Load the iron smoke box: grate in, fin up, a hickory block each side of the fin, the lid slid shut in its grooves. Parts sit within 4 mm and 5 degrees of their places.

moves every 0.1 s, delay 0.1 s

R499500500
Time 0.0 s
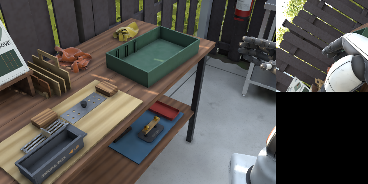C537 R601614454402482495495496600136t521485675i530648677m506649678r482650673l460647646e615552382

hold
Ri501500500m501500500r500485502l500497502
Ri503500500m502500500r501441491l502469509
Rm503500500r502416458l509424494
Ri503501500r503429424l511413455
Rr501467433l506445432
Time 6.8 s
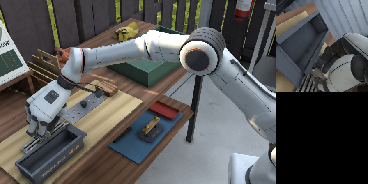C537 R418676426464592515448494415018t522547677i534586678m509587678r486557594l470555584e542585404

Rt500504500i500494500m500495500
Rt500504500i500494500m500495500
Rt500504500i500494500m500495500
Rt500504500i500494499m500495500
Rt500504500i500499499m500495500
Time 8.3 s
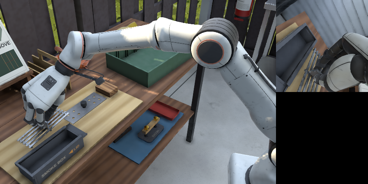C537 R421659419464592515447493416001t521554677i534576679m508577678r486557586l470556578e548578400

R523499455500503499500
R518504467500502499500r499501496l500501497
R511506481500501500500
R505504492
R502501498m500494497r500502498l500501499
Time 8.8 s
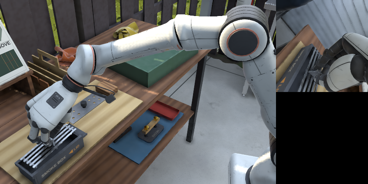C537 R429660402465592517443494418001t521554677i534576678m508577678r486558581l469558573e559566389

hold
hold
R501499499498503501500
R502500499498506503500
R502504499499505502500
R502509500
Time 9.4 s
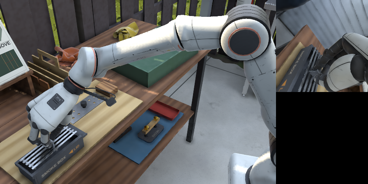C537 R429661401464592517440491421001t521554677i534576678m509577678r486560580l469559573e560565389

R501513500
R501515500500500501500
R501518500
R502522500
R502518500
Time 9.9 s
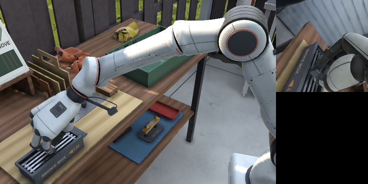C537 R429670401464592517438490422001t521554677i534576678m509577678r486560580l469559573e557567390

R502512500
R501504500
hold
hold
Rt502510497i499495499m500495498r500501499
R501499500t501503499i500498499m500498499
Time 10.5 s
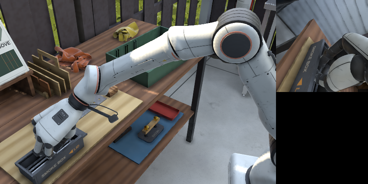C537 R429675401464592517438490422001t521554677i534575678m509577678r486560580l469559573e556568390

R501497500t500499500i500501500m500501500r500499500
R501495500t500499500r500499500
R501487500t500499500i500502500m500502500
R500478501t500498500i500503500m500503500
R497470508t500495500i500507500m500506500r500500502l500499502
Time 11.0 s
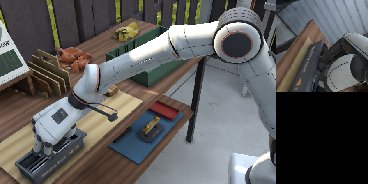C537 R429673401464592517438490422005t522552677i535577678m509579678r486560580l469559573e557567390

R493470519501500499500t500490500i500512500m500511500r500499502
R487480534t500486500i499515500m500514500r500498508l501497507
R481493545501500498500t500483500i499518500m500517500l501498505
R478500551501499498500t500482500i499518500m500517500
R479500551502499499500t500482500i500518500m500518500r500500503l500500502
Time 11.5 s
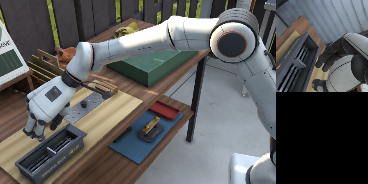C537 R424661415465592519439492421036t522537677i534594678m509595678r486557587l469556578e554571395

R480498550502500500500t500482500i500518500m500517500r500500503l500500502
R480498549502500500500t500482500i500518500m500517500l500500502
R482504543502499499500t500482500i500517500m500517500r499500503l501500502
R484508537i500513500m500514500r499500503l501500502
R490513524502500500500l501500503
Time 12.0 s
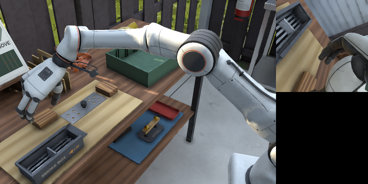C537 R412663443468593520440497420098t521506677i534626678m509626678r486557591l469556582e538596411

R496515510r500500502
R499510501l500499502
hold
hold
hold
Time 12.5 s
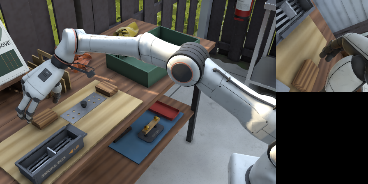C537 R410668448468592521440498420108t521502677i534631678m509631678r486557594l469555585e536600413

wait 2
Rt500499500i500501500m500499500
Rt500496500i497505500m499485498
R501499500t500490500i493511500m498454479
Rt500486499i491515499m499436446
Rt500487498i491508499m501451436
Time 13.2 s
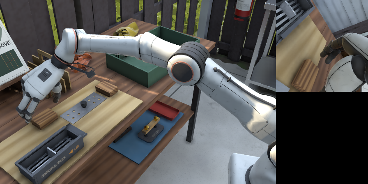C537 R410668448468592522440498420105t521497677i531637678m508611673r486557594l469555585e536600413

Ri494506498m502478456
hold
Rm500499492
hold
hold
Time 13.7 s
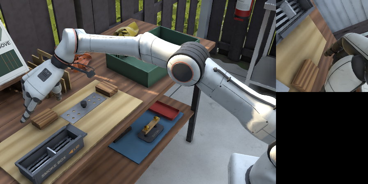C537 R410668448468592522440498420098t521485675i521646677m509562610r486557594l469555585e536600413

hold
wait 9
R501502499t500508501i500495501
R502506499t500514501i500490501
R502508499t500516501i500489500
R502507500500501501500t500513500i500492499
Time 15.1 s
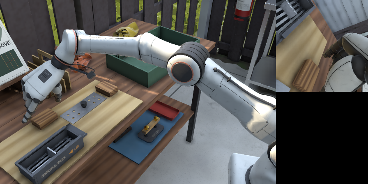C537 R410670448468592521440498420083t521495676i521637679m509562605r486557594l469555585e536600413

R502507500t500506500i500492499
R502507499t500505500i500495500
R501507500t500504500i500499500
R501507500t500508501i500496501m500500498r500500498l501501498
R501507500t500501500i500499500m501500500r500499500l501500500
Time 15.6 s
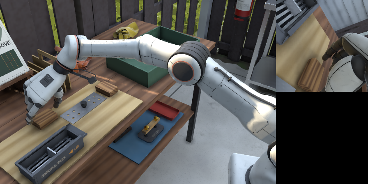C537 R410674448467592522439497420067t521507677i521628678m509562605r486557594l469555585e537599413

R501506499t500498500m500500501r500499500
R501503499m500500501r500500501
Rt500498500
R501499500
hold
Rt500503500i500497500
Rt500505500i500495500
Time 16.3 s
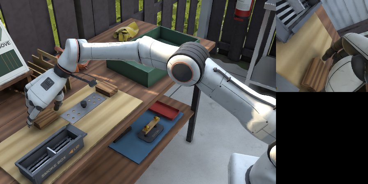C537 R410677448467592522439497420066t521506677i521626678m509562605r486557594l470555585e536600413

Ri500495500
Rt500504500i500495500
Rt500504500i500495500
Rt500504500i500495500
Rt500504500i500495500
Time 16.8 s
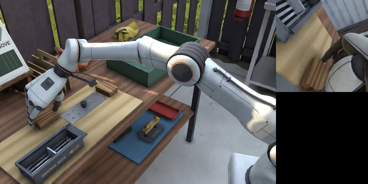C537 R410677448467592522439497420056t521513677i521619678m509562605r486557594l470555585e536600413

Rt500504500i500499500
Rt500502500i500498500
Rt500505500i500494500m500500497r500501497l500501498
Rt500509500i500490500m500499495r500500496l501500496
Rr500500496l501501496
Rt501511499i501489499m500500495r500500496l501501496
R501498500m500500495r500500496l501501496
R501496500r500500496
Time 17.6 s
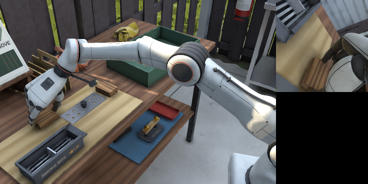C537 R410677448467592522440497420053t521515677i521616678m509561599r486557589l470556580e536600413

R501488500t500511500m500500496r500501496l500501497
R501478499m500500496r500501496l500501497
R501468498
R502463495m500501496r500501496l500501497
R505466483
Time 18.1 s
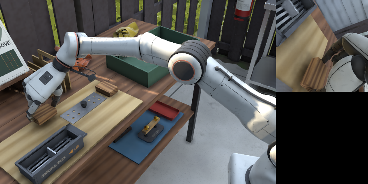C537 R410667447467592522440497420053t522515677i521616678m509561593r486558583l470558575e538596412

R508475470499499500500
R511486457498499501500t500511499m500502498r499502498l500501499
R513494450498500501500
R514499446498500501500
R514499447498499501500
